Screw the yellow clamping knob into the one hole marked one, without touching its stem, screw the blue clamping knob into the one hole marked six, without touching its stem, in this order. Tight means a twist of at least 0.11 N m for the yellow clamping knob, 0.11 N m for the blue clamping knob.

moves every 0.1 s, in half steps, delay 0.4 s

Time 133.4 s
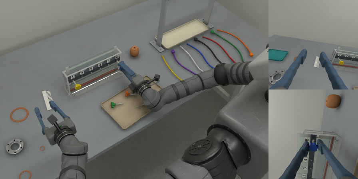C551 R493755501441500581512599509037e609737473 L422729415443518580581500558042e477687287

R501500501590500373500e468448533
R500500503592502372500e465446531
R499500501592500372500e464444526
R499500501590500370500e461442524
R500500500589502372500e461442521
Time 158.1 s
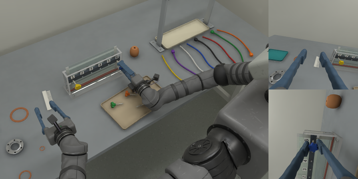C551 R492755502442500581513599509022e608737472 L422728415443518580581500558042e477687287

R500500500590500373500e466446536
R501500501592500372500e467444532
R500500503592500372500e464444529
R499500501592500372500e462444525
R499500501590502370500e461442521
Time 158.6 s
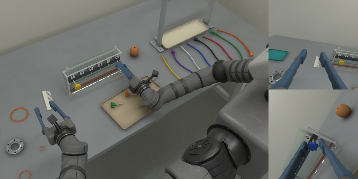C551 R492755501441500581561566544037e604729478 L422729415443518580581500558042e477687287

R500500500590502370500e458440518
R500498500589502372500e456438514
R500500500590500373500e455438510
R500500500590500373500e453436505
R501500501586502378500
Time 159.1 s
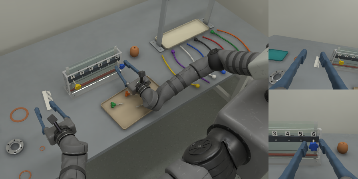C551 R492755501441499581574461554037e597718483 L422729415443518580581500558042e477687287

R500498503562502412500
R500498503534502450500
hold
R500500500
hold
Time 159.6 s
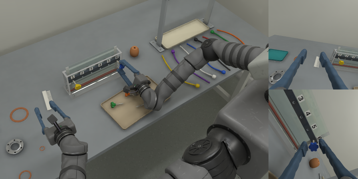C551 R492755502441499581501400500037e588706484 L422729415443518580581500558042e477687287

hold
R499500499497500503483
R500500500493500510500
R500500500469500545500
R500502500443500581500
R500500500422500611500e540552499
